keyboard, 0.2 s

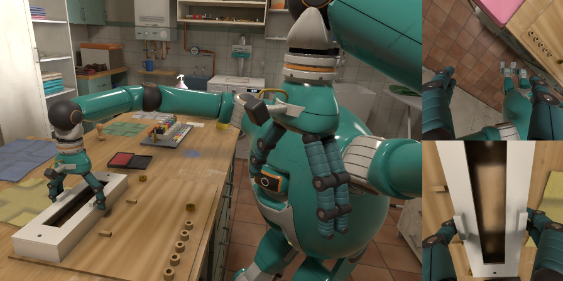R -327 431 623, 1 100 0, -98 1 19, 106, tips 0 -64 146, 12 59 147, -12 59 147. L 113 193 322, 0 100 0, -46 0 89, 126, tips 0 75 145, 12 -74 147, -12 -74 147. Base. Camera 485, 2 36 93, 100 -5 0

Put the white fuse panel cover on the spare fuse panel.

R> x17 thumb 0 16 -1 index 0 -14 0 middle 0 -14 0
